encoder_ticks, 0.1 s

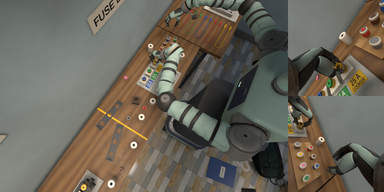R joints 52 70 -37 97 97 -70 24, 561 -301 150, 0 0 -100, 88 48 0, 31, tips 13 17 105, 18 61 105, 3 61 106. L joints 78 13 -71 76 61 -98 103, 545 -72 58, 3 12 -99, -99 10 -2, 15, tips 12 -24 104, 19 -52 105, 3 -52 105. Torso joints 250. Base. Camera 370 397 860, 14 -27 -95, -86 -51 2
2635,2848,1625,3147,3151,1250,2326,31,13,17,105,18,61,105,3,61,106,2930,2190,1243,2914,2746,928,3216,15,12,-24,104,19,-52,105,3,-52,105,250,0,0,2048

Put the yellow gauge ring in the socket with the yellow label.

2636,2847,1624,3147,3151,1249,2326,31,13,17,105,18,61,105,3,61,106,2919,2205,1250,2928,2737,955,3213,1,14,-41,99,17,-39,101,3,-49,103,250,0,0,2048
